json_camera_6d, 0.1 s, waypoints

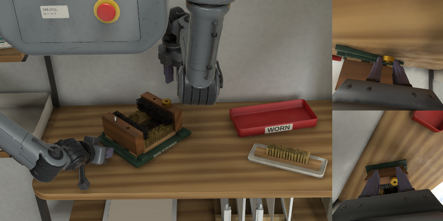R 29 -92 1596, 5 83 56, 69 38 -61, 43. L -187 123 1527, 31 3 95, -94 -16 31, 29. Base. Camera 985, -5 -82 -57
{"right": {"position": [0.029, -0.092, 1.596], "rotation": [0.721, -0.419, 0.552, 0.691, 0.379, -0.615], "gripper": 0.043}, "left": {"position": [-0.187, 0.123, 1.527], "rotation": [-0.165, 0.986, 0.018, -0.936, -0.162, 0.313], "gripper": 0.029}, "base": [0.000, 0.000, 0.000]}

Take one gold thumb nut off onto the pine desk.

{"right": {"position": [0.029, -0.092, 1.597], "rotation": [0.718, -0.421, 0.554, 0.694, 0.379, -0.612], "gripper": 0.043}, "left": {"position": [-0.190, 0.108, 1.511], "rotation": [-0.399, 0.910, 0.110, -0.862, -0.413, 0.294], "gripper": 0.000}, "base": [0.000, 0.000, 0.000]}
